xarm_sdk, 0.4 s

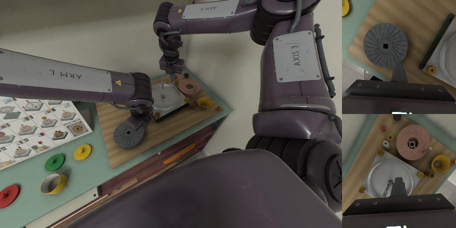R 583 -262 1039, 12 -13 -98, -73 -68 0, 0. L 425 -21 963, 19 11 -98, 52 -85 0, 0. Base. Head -25 54. Camera 122 -32 1438, 52 -25 -82, -43 -90 0
right.set_servo_cartesian([583.0, -262.5, 1039.4, -180.0, -10.3, -47.0])
right.set_gripper_position(0)
left.set_servo_cartesian([424.9, -21.4, 962.9, 180.0, -12.7, 31.6])
left.set_gripper_position(0)
base.move(0.0, 0.0, 0.0)
head.move(-25.3, 54.5)

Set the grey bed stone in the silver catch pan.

right.set_servo_cartesian([531.4, -184.2, 1043.6, -179.7, -16.4, -33.2])
right.set_gripper_position(6)
left.set_servo_cartesian([438.9, 51.3, 956.1, 179.8, -20.3, 15.9])
base.move(-0.1, -0.2, 0.0)
